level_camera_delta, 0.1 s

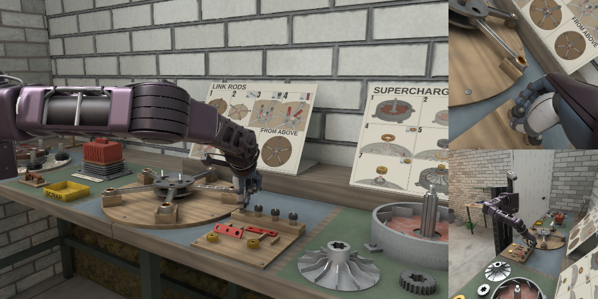R 42 335 895, 0 100 0, 25 0 97, 22, tips 12 22 104, 20 55 106, 5 57 105, -8 34 56, -18 33 50. Base. Camera 384, 0 22 98, 100 1 0

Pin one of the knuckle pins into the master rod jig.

R500500500500500500491t500504500i500493500m500495500r500500499l500500500 B500500500
